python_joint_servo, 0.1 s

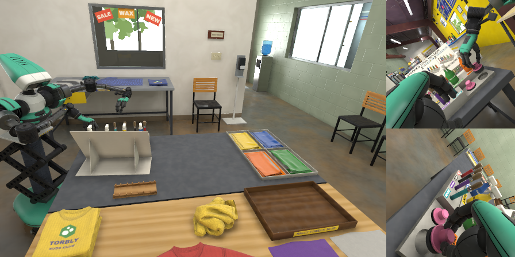R joints 92 30 -82 121 39 -90 59, 487 6 97, 21 -18 -96, 90 41 12, 21, tips 15 30 124, 23 65 125, 7 66 125, -10 43 56, -22 42 51. L joints 119 55 -122 57 -5 87 82, 564 301 159, 1 -50 -86, -4 86 -50, 36, tips 14 -22 124, 23 -72 125, 7 -73 125, -10 -40 67, -21 -39 60. Torso joints 185. Base. Camera 1382 -1326 806, -12 90 -41, 99 14 4
right.servo_j([1.606, 0.520, -1.430, 2.119, 0.688, -1.564, 1.033])
right.gripper.move(0.021)
right.move_thumb(0.015, 0.030, 0.124)
right.move_index(0.023, 0.065, 0.125)
right.move_middle(0.007, 0.066, 0.125)
right.move_ring(-0.010, 0.043, 0.056)
right.move_little(-0.022, 0.042, 0.051)
left.servo_j([2.074, 0.965, -2.133, 0.994, -0.079, 1.520, 1.427])
left.gripper.move(0.036)
left.move_thumb(0.014, -0.022, 0.124)
left.move_index(0.023, -0.072, 0.125)
left.move_middle(0.007, -0.073, 0.125)
left.move_ring(-0.010, -0.040, 0.067)
left.move_little(-0.021, -0.039, 0.060)
torso.move(0.185)
base.move(0.000, 0.000, 0.000)

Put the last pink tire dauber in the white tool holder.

right.servo_j([1.588, 0.522, -1.445, 2.112, 0.662, -1.546, 1.036])
right.gripper.move(0.006)
right.move_thumb(0.016, 0.045, 0.119)
right.move_index(0.022, 0.058, 0.123)
right.move_middle(0.006, 0.060, 0.122)
right.move_ring(-0.011, 0.042, 0.056)
left.move_thumb(0.015, -0.022, 0.124)
left.move_index(0.023, -0.071, 0.125)
left.move_middle(0.006, -0.072, 0.125)
